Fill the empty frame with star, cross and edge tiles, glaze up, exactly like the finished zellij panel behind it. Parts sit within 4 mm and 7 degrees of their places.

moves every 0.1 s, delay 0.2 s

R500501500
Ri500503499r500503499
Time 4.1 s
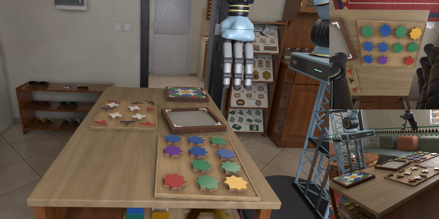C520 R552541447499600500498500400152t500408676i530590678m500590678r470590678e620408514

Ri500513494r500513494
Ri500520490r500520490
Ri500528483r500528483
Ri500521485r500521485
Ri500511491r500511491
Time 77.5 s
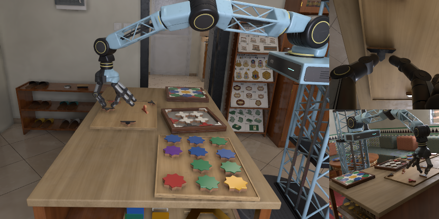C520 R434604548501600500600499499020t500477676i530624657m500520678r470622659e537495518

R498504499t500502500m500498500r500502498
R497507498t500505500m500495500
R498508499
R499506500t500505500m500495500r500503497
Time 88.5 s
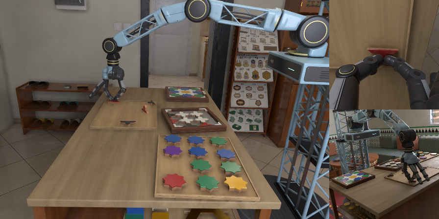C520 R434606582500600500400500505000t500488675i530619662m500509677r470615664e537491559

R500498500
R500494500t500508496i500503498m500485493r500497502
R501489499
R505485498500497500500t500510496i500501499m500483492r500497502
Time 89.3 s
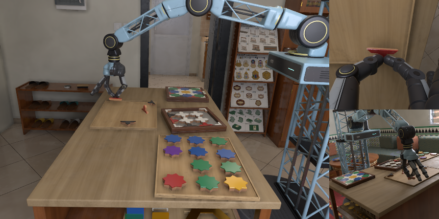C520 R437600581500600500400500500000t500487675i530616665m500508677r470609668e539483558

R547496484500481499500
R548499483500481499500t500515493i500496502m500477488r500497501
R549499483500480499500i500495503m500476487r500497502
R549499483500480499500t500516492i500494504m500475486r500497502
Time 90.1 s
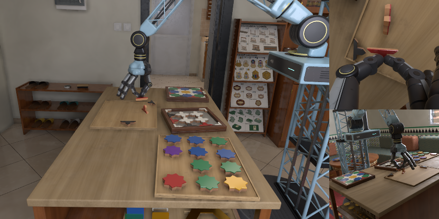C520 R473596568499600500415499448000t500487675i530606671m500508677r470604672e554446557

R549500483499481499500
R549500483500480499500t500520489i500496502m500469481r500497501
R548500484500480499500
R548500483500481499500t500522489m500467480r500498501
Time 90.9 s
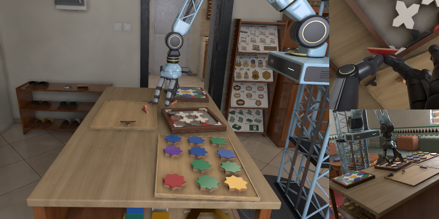C520 R513595555499600500456500410000t500487675i530598675m500508677r470598674e569426557

R548501484500480499500
R549502484500480499500
R548504484499481499500
R543507485499481500500i500499501r500498500
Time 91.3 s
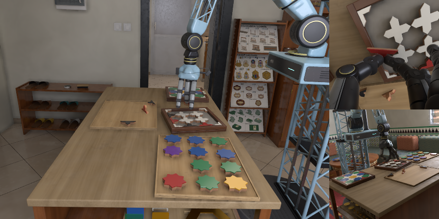C520 R534595547500600500484500401000t500487675i530595676m500508677r470596676e575419554

R537510487500482500500
R527513490500486499500
R517514494500491499500
R508510498
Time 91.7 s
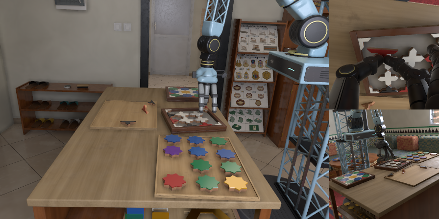C520 R552597541499600500512500401000t500487675i530595676m500508677r470594676e577416548

hold
hold
hold
R498502500500499500500t500521489m500468480r500500501
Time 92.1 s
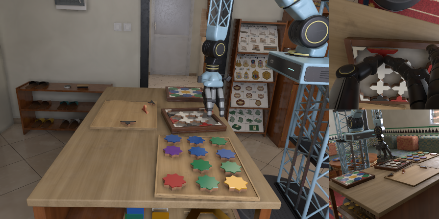C520 R557600540500600500520500402000t500487675i530594677m500508677r470594676e574419544

R497503500t500516492i500499500m500476486
R498505500t500512494m500481490
R499507501t500509496m500485493
R500508500t500507497m500488494
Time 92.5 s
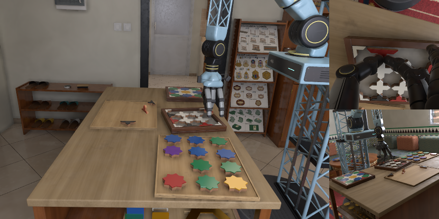C520 R556601540500600500520500402000t500487675i530594677m500508677r470595676e574419544

R500508500t500506497i500501500m500490495
R500508500t500505498m500492496
R500508500t500504498m500493496
Rm500494497
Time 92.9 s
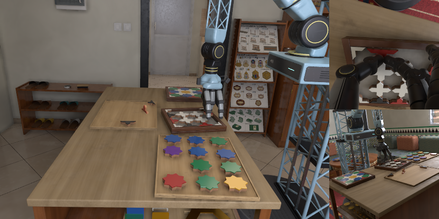C520 R556603540500600500520500402000t500487675i530594677m500508677r470594677e572421543

Rt500503499
Rm500494498r500501499
Ri500501499m500495498
Ri500502499r500502499
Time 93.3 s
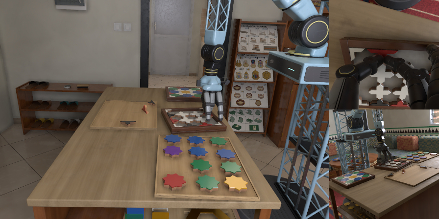C520 R556605540500600500520500402000t500487675i530594677m500508677r470594677e570423542

Rt500500499i500509495m500499499r500509496
Rt500494500i500517491m500507500r500517491
Rt500490501i500522486m500512501r500526483
Ri500519487r500521485
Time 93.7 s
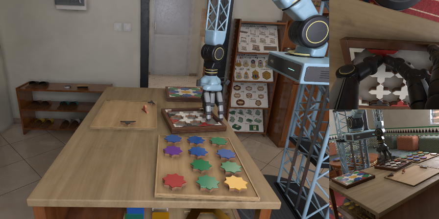C520 R556605540500600500520500402000t500487675i530597675m500508677r470597675e570423542

Ri500514489m500507501
hold
Rr500502498
hold
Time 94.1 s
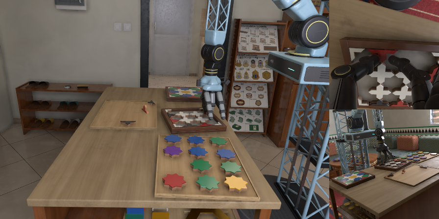C520 R556605540500600500520500402018t500478676i530621660m500520678r470623659e570423542

R500500500
R500498500
R500495500
R500492501
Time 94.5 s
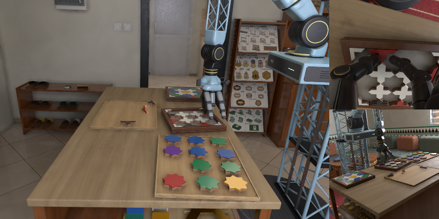C520 R556605540500600500520500402020t500477676i530624657m500521678r470625657e570423542

R496488503500499500500
R489485506
R478487512500498500500
R468490518500498500500e510495531
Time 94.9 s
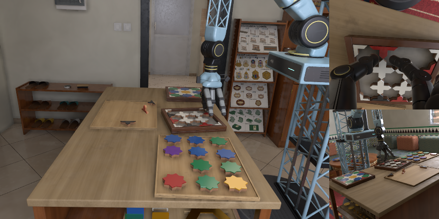C520 R554600540500600500521500402020t500477676i530624657m500521678r470625657e574419545

R459495522500498500500
R455499525500498500500
R452502526500497500500
R452503527499497500500
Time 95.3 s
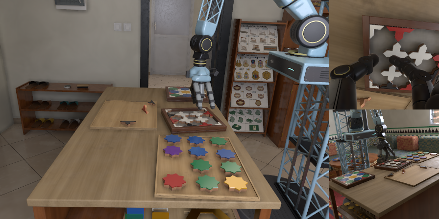C520 R540596548500600500524500403020t500477676i530624657m500521678r470625657e576418556

R452502526499498500500
R452502527500498501500
R452502526500497501500
R452503526500497501500
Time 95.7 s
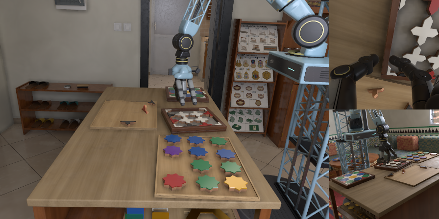C520 R520597559501600500528499404020t500477676i530624657m500521678r470625657e573426571

R452504527500498501500
R453506526500498501500
R457509523500497501500
R463512520501497501500
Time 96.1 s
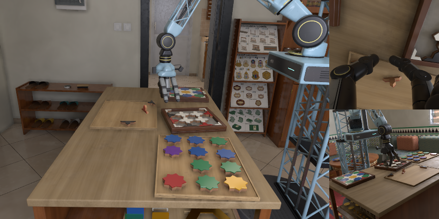C520 R500597570501600499531499405020t500477676i530624657m500521678r470625657e568435581

R473514515501498501500
R484514508
R493510504
hold
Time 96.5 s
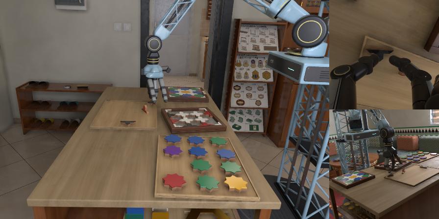C520 R486602578501600500535499406020t500477676i530624657m500521678r470625657e562447586

hold
hold
R499505500t500502500m500498500
R498508499t500505500m500495500
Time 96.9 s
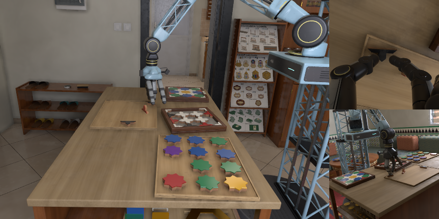C520 R485604578500600500535500406020t500477676i530624657m500521678r470625657e561449586

R498509499m500495500
R499506500t500505500m500495500
Rt500505500m500495500
R500502500t500505500m500495500
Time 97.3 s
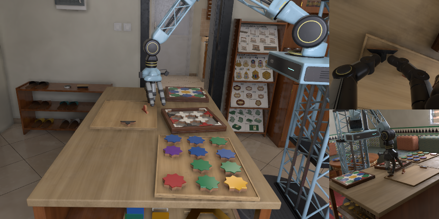C520 R484606578500600500535500406012t500481676i530624657m500516678r470625657e560451586

Rt500505500m500495500
Rt500505500m500499500
Rt500506500
Rt500502499m500497499
Rt500505497i500498502m500490496r500498502
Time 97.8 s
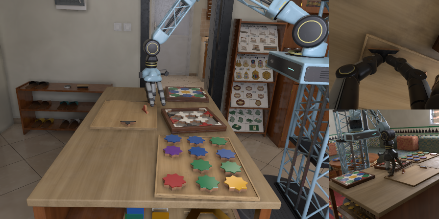C520 R484606578500600500535500406004t500485676i530624657m500513679r470625657e559451586

Rt500505497i500495504m500488495r500495504
R501502500t500505498i500493506m500489496r500493506
Rt500506498i500493505m500489496r500494505
R500501500i500495504m500488495r500494504
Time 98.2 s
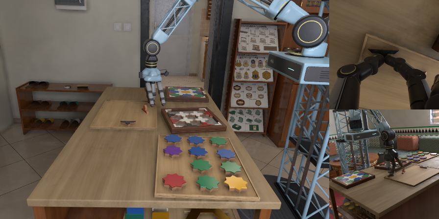C520 R484606578500600500535500406000t500489675i530622659m500510678r470623659e559451586

R500500500t500507497i500496503m500487494r500495504
R500499500t500508497i500497503m500486494r500496503
R500498500t500509496i500496503m500485493r500497502
R500494500t500510496m500484493r500497502
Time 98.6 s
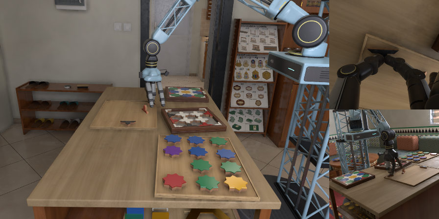C520 R484606578500600500535500406000t500488675i530615664m500509678r470615665e560451586

R501489500i500499500m500483492r500497502
R505485497500501500500t500511495i500498501m500482491
R510484492t500512494i500497501m500481490r500498502
R520486484500501500500t500513494i500497502m500480490r500498501
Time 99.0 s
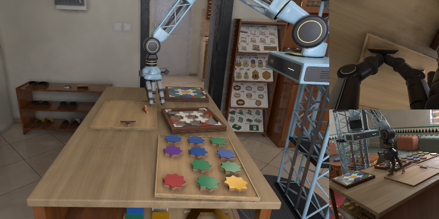C520 R484603578500600500535500406000t500488676i530611667m500509678r470611667e561449586

R529488478500502499500i500497502m500479489r500497501
R538492472500503499500t500514493m500477488r500499501
R542496468t500515493i500498502r500498501
R545499466500502500500t500516492i500498501m500475487r500497502
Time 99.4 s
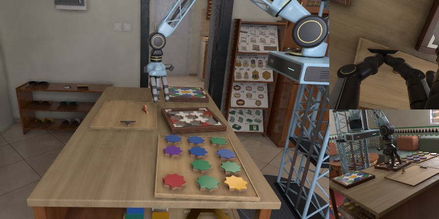C520 R492597572500600500532500405000t500488675i530608669m500509678r470608669e565440582

R544499466500502500500i500497502m500474486r500498501
R545499466500503499500t500517491m500473485r500498501
R545499466t500518491i500498501m500472485r500497501
R545499467500502499500i500497501m500471484r500497502
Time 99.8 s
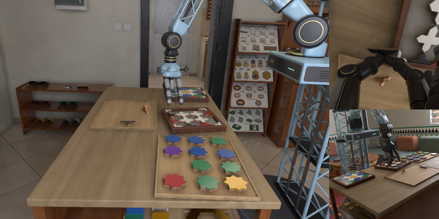C520 R510595559499600500529501404000t500488675i530606671m500509678r470606671e570429572

R544499467500502499500t500519490i500497501m500470483r500497501
R544499466500503499500
R544500466t500521489i500498501m500468481r500497501
R545501467500502499500
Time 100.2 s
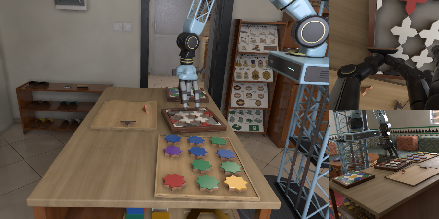C520 R529595545499600500526501403000t500488675i530602672m500509678r470603672e574421560

R544503467500502499500t500522488i500497502m500466479r500498502
R540506470500503500500
R535510474t500523488i500497502m500465478r500497502
R525513482500501499500t500524487i500497501m500464477r500497501
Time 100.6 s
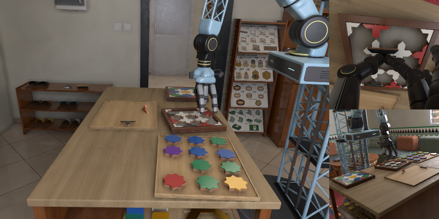C520 R548595531500600500523500403000t500488675i530600673m500509678r470600673e577416544

R515514489500501499500i500497501m500463476r500497501
R507510495
R503504498
Ri500499501r500498501
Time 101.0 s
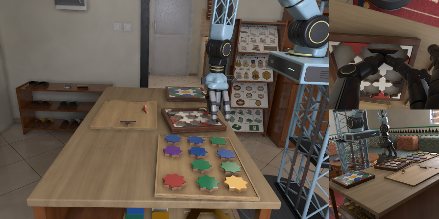C520 R558599523500600500520500402000t500488675i530596675m500509678r470597675e576417529

hold
Rt500523488m500466479
R499503500t500517491i500498501m500473485r500498501
R498505501t500513494m500479489
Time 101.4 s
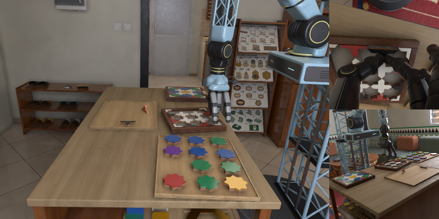C520 R559600522500600500520500402000t500488675i530595676m500509678r470595676e576418528

R498507501t500511495i500499500m500483491r500499500
R499508500t500509496m500486493
R501508500t500507497m500488494r500501500
R501508500m500489495
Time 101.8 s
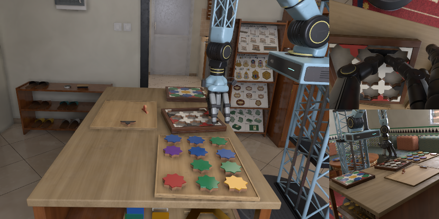C520 R559601522500600500520500402000t500488675i530594677m500509678r470593677e574419528

R500508500t500506498i500501500m500490496
R500508500t500505498m500491496
Rm500492496
hold
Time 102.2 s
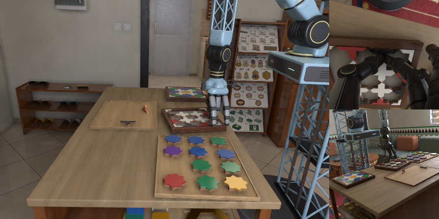C520 R559604522500600500520500402000t500488676i530594677m500509678r470595677e572422526

Rt500504498i500501499m500492497r500501499
R500502500i500502499r500502499
Rm500493497
Rt500500499i500509496m500497498r500509495
Rt500494500i500517490m500506499r500517490
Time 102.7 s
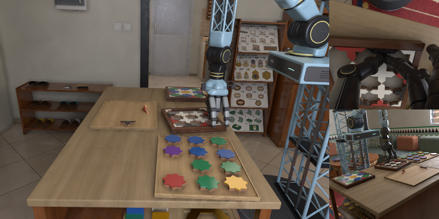C520 R559605522500600500520500402000t500488675i530595676m500509678r470595676e571422525

Rt500489500i500522486m500511500r500523485
Rt500489501i500519486m500511501r500519487
Rt500490501i500513490r500512491
Rt500496501i500507494r500507495
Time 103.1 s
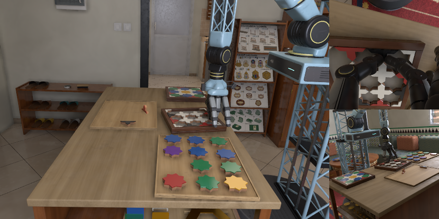C520 R559605522500600500520500402006t500484675i530611667m500513677r470612667e571423525

Rt500499500
Rm500501500
R500500500
R500498500
R500495500
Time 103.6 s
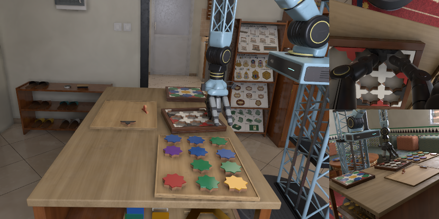C520 R559605522500600500520500402021t500476676i530625657m500520678r470624658e571423525

R499491500
R495488499500497500500
R488486498499493500500
R475487496499486500500
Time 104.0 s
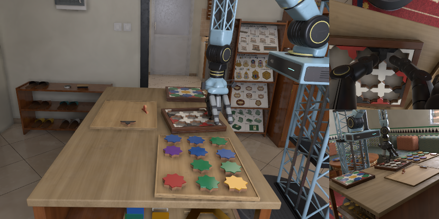C520 R558603522500600500520500402021t500476676i530625657m500521678r470624658e573421527

R462490494500480500500e503496529
R452495492500477500500e495505529
R447499490500477500500e488512530
R444501491499477500500e484517530
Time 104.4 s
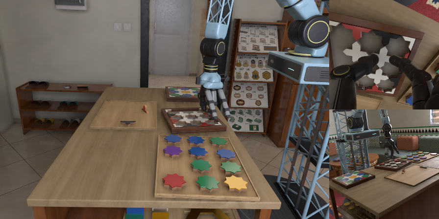C520 R549597521500600500538500408021t500476676i530625657m500521678r470624658e575418536

R444502491499477500500
R444503490499477500500
R444502490500477501500
R444502491500477501500
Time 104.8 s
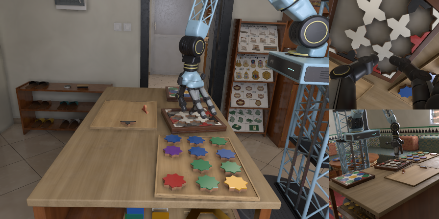C520 R526596517501600500567500426021t500476676i530625657m500521678r470624658e568426548

R444502490499477501500
R444503490499478501500
R443503491500477501500
R444504490500477501500
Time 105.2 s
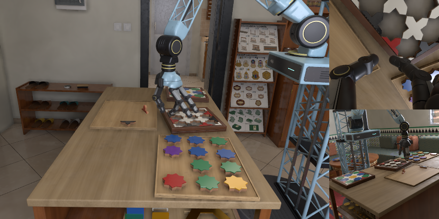C520 R503597512501600500588499452021t500476676i530625657m500521678r470624658e559438556

R445506490499477501500
R450509492499477501500
R457512493500478501500
R469514494500484502500
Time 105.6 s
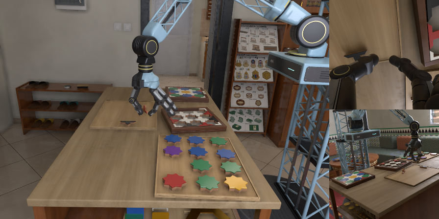C520 R479598509501600500599499484021t500476676i530625657m500521678r470624658e549454559

R481515495500490502500
R492510498500495502500
R498505499
hold
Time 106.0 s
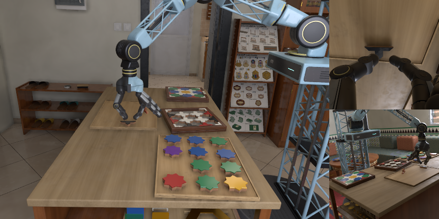C520 R465603506501600500600499509021t500476676i530625657m500521678r470624658e543468558

hold
R498504500500500500500t500503500m500497500
R496508501t500505500m500495500
R497509501m500495500
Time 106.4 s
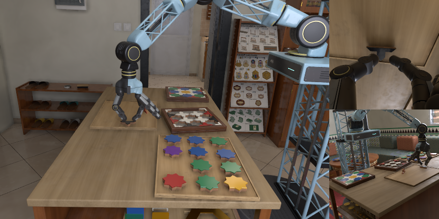C520 R465604506500600500599500510021t500476676i530625657m500521678r470624658e543469558

R499507501t500505500m500495500
Rt500505500m500495500
Rt500499500m500495500
Rt500499500m500495500
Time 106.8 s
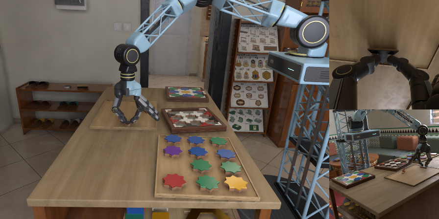C520 R463606506500600500599500511011t500481676i530625657m500516678r470624658e542471557

Rt500505498i500498502m500493497r500499500
Ri500495504r500498501
Rt500507498i500495505m500494497r500498501
Ri500495504m500495498r500501499
